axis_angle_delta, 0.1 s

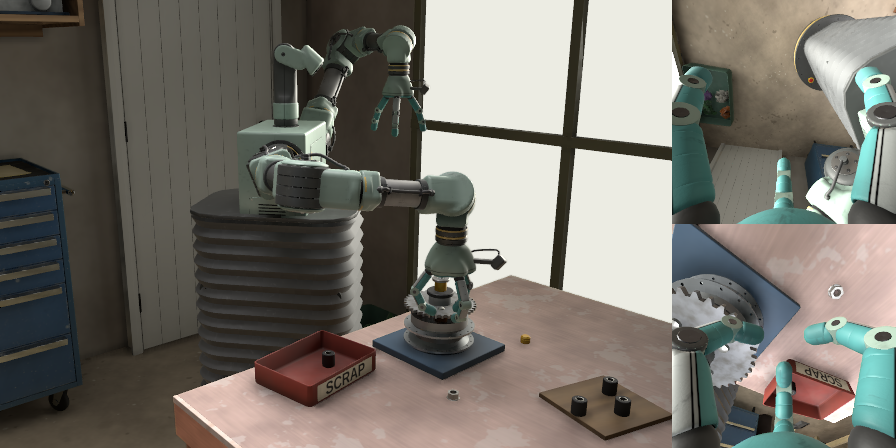R 452 -464 125, 0 0 -100, -55 -84 0, 43, tips 0 -30 133, 26 15 133, -26 15 133. L 290 248 398, 0 0 -100, 0 -100 0, 142, tips 0 82 147, 71 -41 147, -71 -41 147. Base. Camera 441 -1701 636, -16 95 -26, 99 17 0

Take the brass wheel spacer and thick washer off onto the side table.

right position: -0.7 4.9 4.6; rotation: 0.58 0.81 0.05 0.3; thumb: 0.0 0.0 0.0; index: 0.0 0.0 0.0; middle: 0.0 0.0 0.0
left position: 0.0 0.0 0.0; rotation: -0.50 -0.87 0.03 0.1
base: 0.0 0.0 0.0
